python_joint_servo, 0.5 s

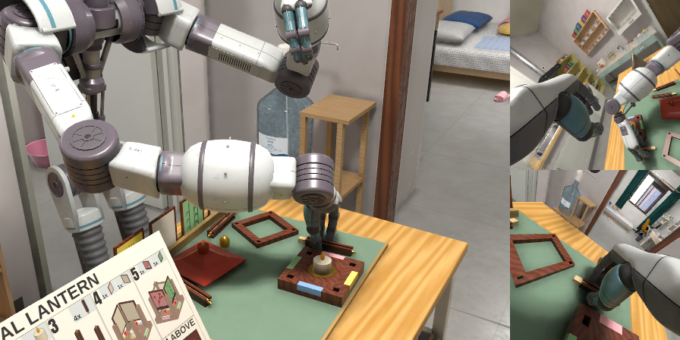R joints 75 23 -70 61 105 -74 -73, 765 -15 32, -2 7 -100, -20 98 7, 26, tips 21 35 153, 33 81 155, 9 81 155. L joints 69 29 -27 115 65 -84 -4, 664 45 438, 36 -18 -91, -46 82 -34, 29, tips 21 -34 153, 33 -82 155, 9 -83 154. Torso joints 559. Base. Camera 1347 -1025 734, -55 72 -41, 80 60 -1
right.servo_j([1.317, 0.394, -1.226, 1.060, 1.837, -1.283, -1.281])
right.gripper.move(0.026)
right.move_thumb(0.021, 0.035, 0.153)
right.move_index(0.033, 0.081, 0.155)
right.move_middle(0.009, 0.081, 0.155)
left.servo_j([1.213, 0.514, -0.480, 2.000, 1.127, -1.467, -0.068])
left.gripper.move(0.029)
left.move_thumb(0.021, -0.034, 0.153)
left.move_index(0.033, -0.082, 0.155)
left.move_middle(0.009, -0.083, 0.154)
torso.move(0.559)
base.move(0.000, 0.000, 0.000)

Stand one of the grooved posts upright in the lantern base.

right.servo_j([1.316, 0.393, -1.225, 1.058, 1.837, -1.282, -1.283])
right.gripper.move(0.001)
right.move_thumb(0.022, 0.042, 0.154)
right.move_index(0.034, 0.070, 0.155)
right.move_middle(0.009, 0.070, 0.155)
left.servo_j([1.215, 0.514, -0.478, 2.000, 1.128, -1.467, -0.069])
left.move_thumb(0.022, -0.034, 0.153)
left.move_index(0.033, -0.083, 0.155)
